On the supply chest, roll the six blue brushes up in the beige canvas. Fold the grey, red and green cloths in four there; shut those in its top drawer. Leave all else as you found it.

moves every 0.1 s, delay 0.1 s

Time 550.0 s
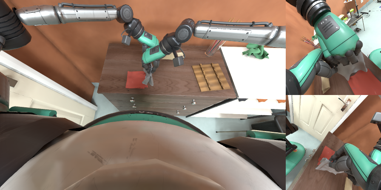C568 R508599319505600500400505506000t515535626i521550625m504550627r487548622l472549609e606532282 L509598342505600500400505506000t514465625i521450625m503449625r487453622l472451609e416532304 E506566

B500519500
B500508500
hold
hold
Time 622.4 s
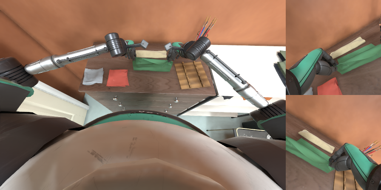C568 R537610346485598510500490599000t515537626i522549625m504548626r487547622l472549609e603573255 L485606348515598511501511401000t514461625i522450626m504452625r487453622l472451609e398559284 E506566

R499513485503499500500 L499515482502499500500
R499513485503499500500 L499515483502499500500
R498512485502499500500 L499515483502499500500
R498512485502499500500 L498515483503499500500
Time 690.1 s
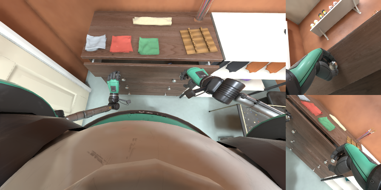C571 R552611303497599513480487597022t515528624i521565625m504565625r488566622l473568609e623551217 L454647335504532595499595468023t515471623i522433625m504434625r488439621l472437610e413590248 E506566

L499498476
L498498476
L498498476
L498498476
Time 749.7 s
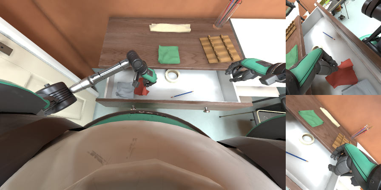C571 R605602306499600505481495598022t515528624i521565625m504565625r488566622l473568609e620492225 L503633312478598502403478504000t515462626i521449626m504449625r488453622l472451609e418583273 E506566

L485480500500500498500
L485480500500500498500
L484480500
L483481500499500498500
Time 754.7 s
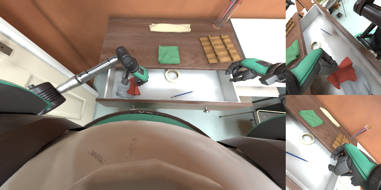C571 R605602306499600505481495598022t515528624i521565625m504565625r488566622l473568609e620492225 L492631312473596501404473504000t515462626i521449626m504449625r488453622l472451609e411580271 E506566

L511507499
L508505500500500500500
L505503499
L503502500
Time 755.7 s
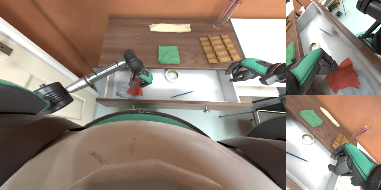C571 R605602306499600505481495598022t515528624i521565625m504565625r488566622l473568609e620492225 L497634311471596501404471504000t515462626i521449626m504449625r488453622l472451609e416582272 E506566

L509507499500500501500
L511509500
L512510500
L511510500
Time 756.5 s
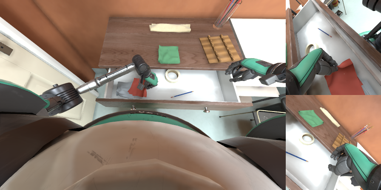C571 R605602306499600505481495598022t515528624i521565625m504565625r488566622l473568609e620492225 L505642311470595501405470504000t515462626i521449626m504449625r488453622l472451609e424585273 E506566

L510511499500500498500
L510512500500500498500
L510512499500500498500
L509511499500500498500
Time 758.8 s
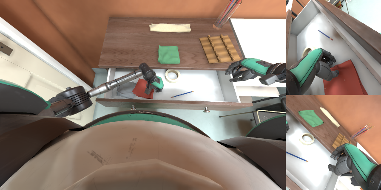C571 R605602306499600505481495598022t515528624i521565625m504565625r488566622l473568609e620492225 L516653311478598501402478503028t515475625i521431626m504432625r487431622l472429609e432588272 E506566

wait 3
L501496500500501498500
L502492500500501496500
L501490500499500495500
L500489500499500495500
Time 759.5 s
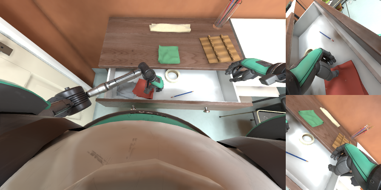C571 R605602306499600505481495598022t515528624i521565625m504565625r488566622l473568609e620492225 L517651311482598501402482504028t515475625i521431626m504432625r487431622l472429609e431588271 E506566

L499489500500500495500
L498489500500500495500
L497490500500500495500
L496490500500500494500
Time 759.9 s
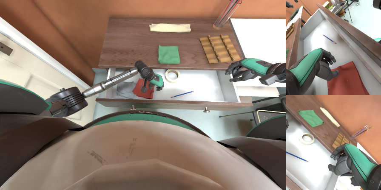C571 R605602306499600505481495598022t515528624i521565625m504565625r488566622l473568609e620492225 L517646311490599501401490504028t515475625i521431626m504432625r487431622l472429609e428588270 E506566

L496492500499500495500
L496494500499500497500
hold
hold
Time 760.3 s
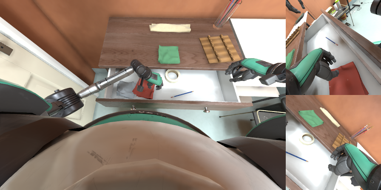C571 R605602306499600505481495598022t515528624i521565625m504565625r488566622l473568609e620492225 L515643311496600500400496504028t515475625i521431626m504432625r487431622l472429609e424588269 E506566

L500500500
hold
Lt500502500i500499500m500498501r500498500l500498500
L499502497500502499500
L497504493500504498500m500498500
L496506491500504498500
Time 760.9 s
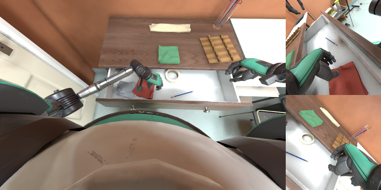C571 R605602306499600505481495598022t515528624i521565625m504565625r488566622l473568609e620492225 L515644310497600500400497506031t515476625i521430626m504430626r487429622l472427609e423588269 E506566

L497507492500504498500
L497508493500505498500
L497510494500505498500
L498511495500504499500
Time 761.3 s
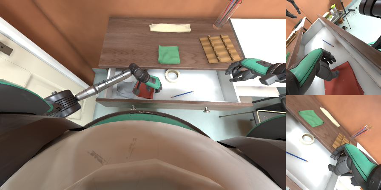C571 R605602306499600505481495598022t515528624i521565625m504565625r488566622l473568609e620492225 L514647307500600501401500513032t515477625i521430626m504430625r487429622l472427609e422588267 E506566

L499511496
L499511498
L500509499
L500505499
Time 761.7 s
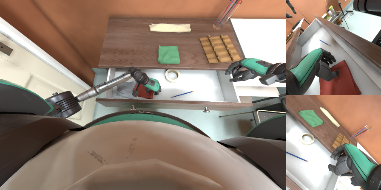C571 R605602306499600505481495598022t515528624i521565625m504565625r488566622l473568609e620492225 L513652305500600500401500516032t515477625i521430626m504430625r487429622l472427609e422588266 E506566

hold
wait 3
L500501500
L500502500
L500502500
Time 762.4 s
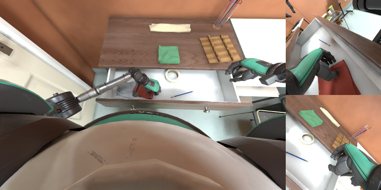C571 R605602306499600505481495598022t515528624i521565625m504565625r488566622l473568609e620492225 L513654305500600500401500515032t515477625i521430626m504430625r487429622l472427609e422589266 E506566

L500502500
L500502500
L500503500
L500503500
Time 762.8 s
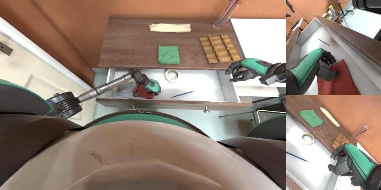C571 R605602306499600505481495598022t515528624i521565625m504565625r488566622l473568609e620492225 L513654305500600500401500516032t515477625i521430626m504430625r487429622l472427609e422589266 E506566

hold
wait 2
Lt500494500i500507500m500505500r500506500l500505500
hold
Lt500494500i500507500m500505500r500506500l501505500
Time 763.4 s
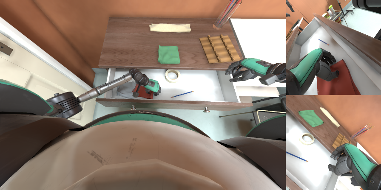C571 R605602306499600505481495598022t515528624i521565625m504565625r488566622l473568609e620492226 L513655305500600501401500516031t515477625i521432626m504431625r487431622l472428609e423589266 E506566

Lt500494499i500507499m500505500r500506500l501506500
Lt500494499i500507499m500505500r500506500l500506500
L500502500t500495500i500506500m500505500r500506500l500505500
Lt500496500i500504500m500505500r500506500l500506500
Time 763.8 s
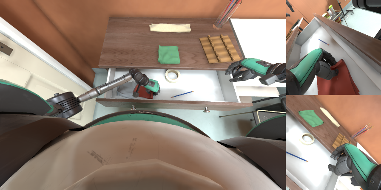C571 R605602306499600505481495598022t515528624i521565625m504565625r488566622l473568609e620492226 L513655305500600501401500516016t515471624i521442625m504438625r487439622l473436609e423589266 E506566

Lt500495500i500505500m500505500r500506500l500506500
Lt500493500i500506500m500505500r500506500l500506500
Li500507499m500505500r500506499l500506500
Lt500498499i500509498m500505500r500506499l500506500
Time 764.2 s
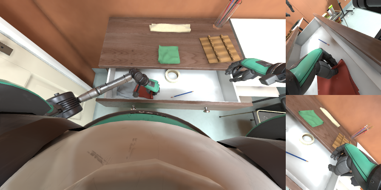C571 R605602306499600505481495598022t515528624i521565625m504565625r488566622l473568609e620492226 L514655305500600501401500515009t515469625i521445627m504444625r487446622l472443610e423589266 E506566

Li499505499m500506500r500505500l500506500
Lm500506500
Lt501495499i499502499m501501499
Lt501490498i500504499m501501499
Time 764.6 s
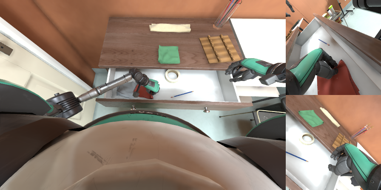C571 R605602306499600505481495598022t515528624i521565625m504565625r488566622l473568609e620492226 L514655305500600501401500516003t514469625i521451625m503450626r487452622l472450610e423589266 E506566

Lt501486496i500505498m501501498
Lt502486496
hold
Lt501488497m500503499
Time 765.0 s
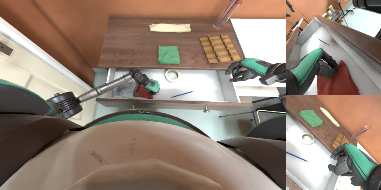C571 R605602306499600505481495598022t515528624i521565625m504565625r488566622l473568609e620492226 L514655305500600501401500516001t515466624i522450625m504449625r487453622l472451610e423589266 E506566

L499502500
hold
hold
Li499507497
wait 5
L499500499
L500498499499499501500
L501496500499499502500
L501494500500499503500
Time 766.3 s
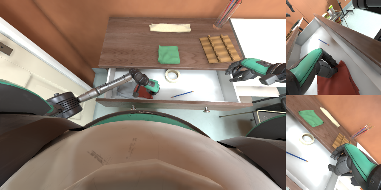C571 R605602306499600505481495598022t515528624i521565625m504565625r488566622l473568609e620492225 L513654305500600500401500515001t515465624i522450625m504449626r487453622l472451610e423589266 E506566

L502493499501499503500
L502494499501498503500
L502495499500498503500
L503497500500499503500
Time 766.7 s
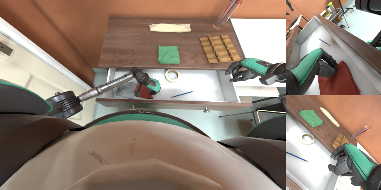C571 R605602306499600505481495598022t515528624i521565625m504565625r488566622l473568609e620492225 L514652305495600501401495513000t515465624i522450625m504449626r487453622l472451610e423589266 E506566

L503497500500499503500
L503498499500498502500
L503498499500498502500
L503498499500498503500
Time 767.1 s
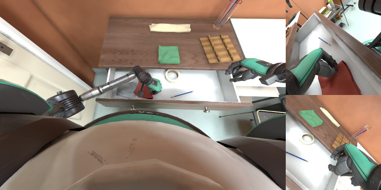C571 R605602306499600505481495598022t515528624i521565625m504565625r488566622l473568609e620492225 L515651305491600500401491510000t515465624i522450625m504449626r487453622l472451610e425589267 E506566

L503498500500498503500
L504498500501498503500
L504499499
L503499499500499502500
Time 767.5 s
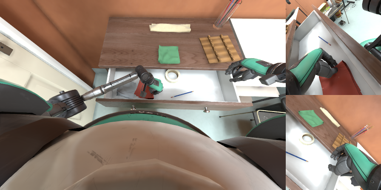C571 R605602306499600505481495598022t515528624i521565625m504565625r488566622l473568609e620492225 L516650305487599500401487507000t515465624i522450625m504449626r487453622l472451610e427589268 E506566

L502500499500499502500
L502500500500499501500
hold
hold
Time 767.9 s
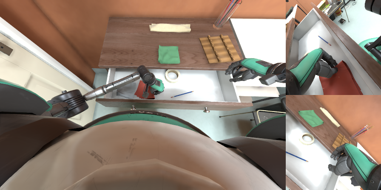C571 R605602306499600505481495598022t515528624i521565625m504565625r488566622l473568609e620492225 L517650304485599500401485506000t515465624i522450625m504449626r487453622l472451610e429589268 E506566

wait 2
L501502500500500501500
L502504501501500502500
L503505501501500502500
L503506501500500502500
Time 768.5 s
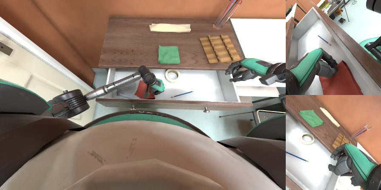C571 R605602306499600505481495598022t515528624i521565625m504565625r488566622l473568609e620492225 L518651305483599501402483506000t515465624i522450625m504449626r487453622l472451610e430589269 E506566

L503506502500500502500
L503505502501500502500
hold
L500501500
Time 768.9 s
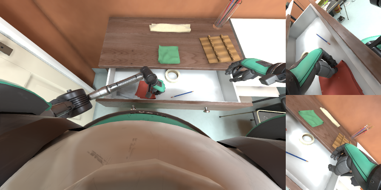C571 R605602306499600505481495598022t515528624i521565625m504565625r488566622l473568609e620492225 L519653305480598501402480506000t515465624i522450625m504449626r487453622l472451610e433590269 E506566

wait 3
L500499500
L501499500t501494498i499501499m500499499r500495500l499495500
L502499500t501502500i499491501m500490500r500490500l499488501
Lt500508500i499484501m500485500r500479502l501484500
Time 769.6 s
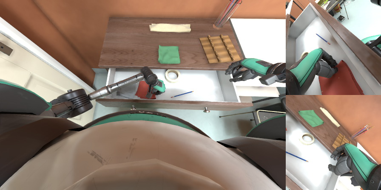C571 R605602306499600505481495598022t515528624i521565625m504565625r488566622l473568609e620492225 L519654305480598501402480505001t515465624i522449625m504448626r487452622l472450610e433590269 E506566

L501499500t500511500i500485500m500487500r500484500l500487500
L501499500t500507500l501494499
L501499500l500494499
Li500499500
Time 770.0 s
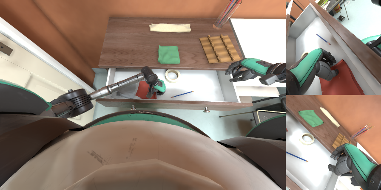C571 R605602306499600505481495598022t515528624i521565625m504565625r488566622l473568609e620492225 L520653305480598501402480505025t515473624i521434626m504433625r487433622l472434610e433590270 E506566

hold
hold
hold
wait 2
L503493500
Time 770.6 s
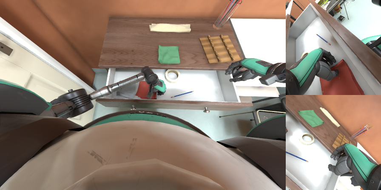C571 R605602306499600505481495598022t515528624i521565625m504565625r488566622l473568609e620492225 L520653305480598501402480505026t515474624i521432626m504433625r487432622l472430609e433590270 E506566

L505486501499499500500
L504480502
L503477503
L501475503500499500500
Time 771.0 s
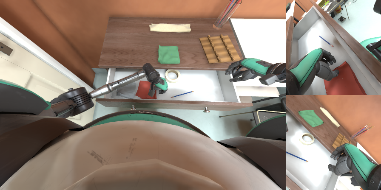C571 R605602306499600505481495598022t515528624i521565625m504565625r488566622l473568609e620492225 L522647306480598500402480505026t515474624i521432626m504433625r487432622l472430609e434589271 E506566

L500474503
L500474504500499499500
L500475505500500498500
L499476506500500498500
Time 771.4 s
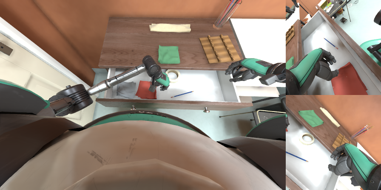C571 R605602306499600505481495598022t515528624i521565625m504565625r488566622l473568609e620492225 L522636307481598500402481503026t515474624i521432626m504433625r487432622l472430609e433588273 E506566

L498477506500500498500
L498481505499500498500
L499486503499500498500
L499492501
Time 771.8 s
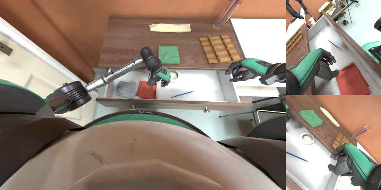C571 R605602306499600505481495598022t515528624i521565625m504565625r488566622l473568609e620492225 L522627310485599500401485504026t515474624i521432626m504433625r487432622l472430609e432586275 E506566

L500497501
hold
hold
L499487501500500499500t500501500i500499500m500499500r500499500
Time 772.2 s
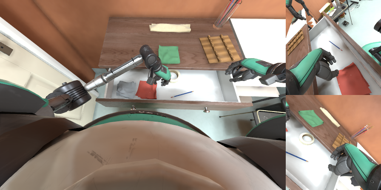C571 R605602306499600505481495598022t515528624i521565625m504565625r488566622l473568609e620492225 L522625310485599500401485504026t515474624i521432626m504433625r487432622l472430609e431586276 E506566

L498474503501500497500
L498467506501500496500
L498466510500501496500
L499470518499502495500
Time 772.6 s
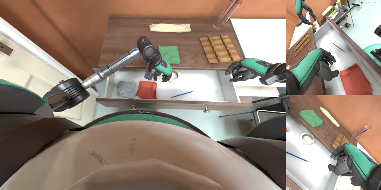C571 R605602306499600505481495598022t515528624i521565625m504565625r488566622l473568609e620492225 L521614312490599501401490504028t515474624i521432626m504432625r487431622l472430609e430584278 E506566

L500476526499502495500
L501481535500502495500
L501486542500503495500
L502492543
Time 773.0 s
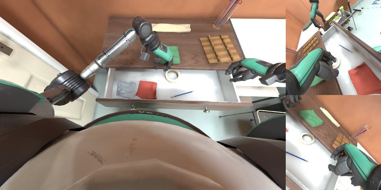C571 R605602306499600505481495598022t515528624i521565625m504565625r488566622l473568609e620492225 L522604325497600501400497507028t515474624i521432626m504432625r487431622l472430609e432580283 E506566

L502497541500501498500
L503501540
L503504540
L503506538
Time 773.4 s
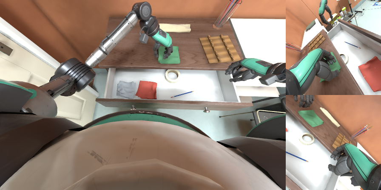C571 R605602306499600505481495598022t515528624i521565625m504565625r488566622l473568609e620492225 L523603343500600500400500509028t515474624i521432626m504432625r487431622l472430609e439574291 E506566

L502508536
L502509529
L501508521
L500505511
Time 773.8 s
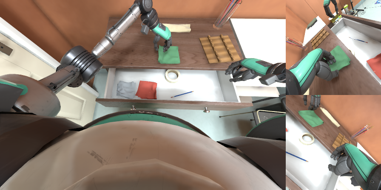C571 R605602306499600505481495598022t515528624i521565625m504565625r488566622l473568609e620492225 L523607357500600500400500509028t515474624i521432626m504432625r487431622l472430609e448567297 E506566

hold
hold
hold
L500505500
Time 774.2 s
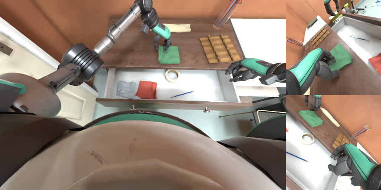C571 R605602306499600505481495598022t515528624i521565625m504565625r488566622l473568609e620492225 L523608358500600500400500509028t515474624i521432626m504432625r487431622l472430609e450565298 E506566

L500510500
L500512500
L500511500
L500511500
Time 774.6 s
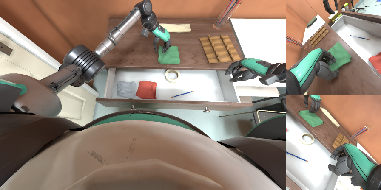C571 R605602306499600505481495598022t515528624i521565625m504565625r488566622l473568609e620492225 L523613359500600500400500509028t515474624i521432626m504432625r487431622l472430609e451566297 E506566

L500511500
L500507500
hold
hold
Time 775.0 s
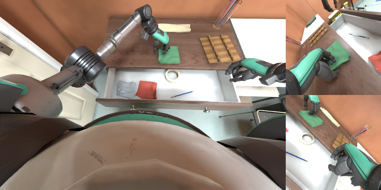C571 R605602306499600505481495598022t515528624i521565625m504565625r488566622l473568609e620492225 L523616359500600500400500509028t515474624i521432626m504432625r487431622l472430609e451567296 E506566

hold
L500501499
L500502499
L500502500
L500502500
L500503500
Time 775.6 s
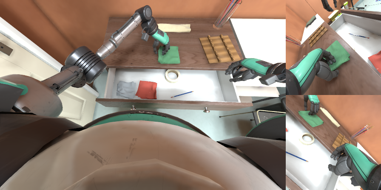C571 R605602306499600505481495598022t515528624i521565625m504565625r488566622l473568609e620492225 L524616359500600500400500509028t515474624i521432626m504432625r487431622l472430609e451567296 E506566

hold
L499502500
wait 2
Lt500495500i500505500m500504500r500506500l500505500
hold
Li500505500m500504500r500506500l501505500
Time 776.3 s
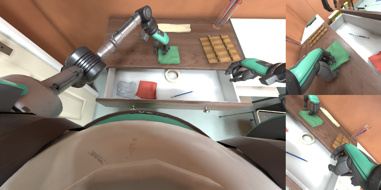C571 R605602306499600505481495598022t515528624i521565625m504565625r488566622l473568609e620492226 L524616359500600500400500509023t515472624i521434626m504434625r487434622l472432609e451567296 E506566

Lt500496500i500506500m500504500r500506500l501505500
Li500506500m500504500r500506500l500505500
Lt500496500i500506500m500505500r500506500l500504500
Lt500496500i500507499m500505500r500506499l500504500
